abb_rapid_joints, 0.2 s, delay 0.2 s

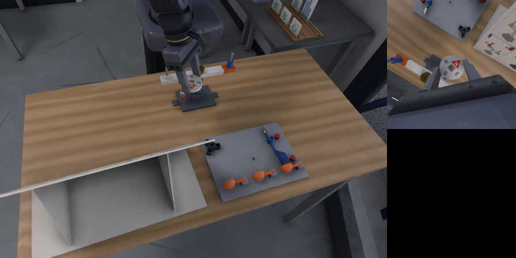R joints 16 25 109 25 40 -81, 440 -46 173, 21 22 -95, 73 -68 0, 56. Torso joints 526. Base. Camera 909 -227 665, -53 23 -82, 31 95 7
MoveAbsJ [15.9,25.3,109.3,25.0,39.7,-81.3], vmax, fine, tool0;
g_MoveTo 56.3;
Set_torso [526.3];
Set_base [0.0,0.0,0.0];

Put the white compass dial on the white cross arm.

MoveAbsJ [28.9,18.5,112.3,24.1,52.3,-106.7], vmax, fine, tool0;
g_MoveTo 46.6;
Set_base [0.1,0.0,0.0];
